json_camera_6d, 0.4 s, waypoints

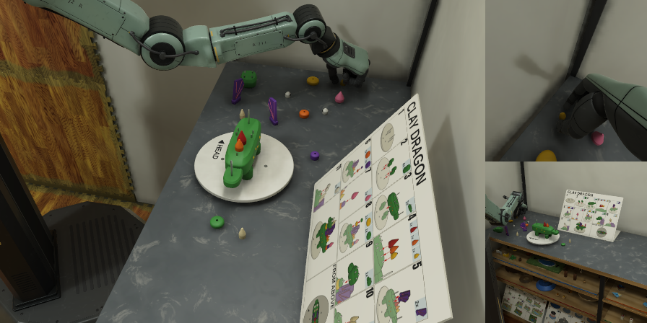R 286 -231 1241, 4 44 90, 100 6 -7, 15, tips 19 32 148, 20 80 150, 8 52 90, -13 48 80. Base. Camera 715, -1 -72 -69
{"arm": {"position": [0.286, -0.231, 1.241], "rotation": [0.083, -0.896, 0.436, 0.996, 0.059, -0.068], "gripper": 0.015, "thumb": [0.019, 0.032, 0.148], "index": [0.020, 0.080, 0.150], "middle": [0.008, 0.052, 0.090], "ring": [-0.013, 0.048, 0.080]}, "base": [0.000, 0.000, 0.000]}

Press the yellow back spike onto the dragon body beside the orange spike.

{"arm": {"position": [0.285, -0.231, 1.241], "rotation": [0.083, -0.896, 0.436, 0.996, 0.059, -0.068], "gripper": 0.006, "thumb": [0.019, 0.038, 0.148], "index": [0.021, 0.072, 0.150], "middle": [0.008, 0.052, 0.090], "ring": [-0.013, 0.048, 0.080]}, "base": [0.000, 0.000, 0.000]}
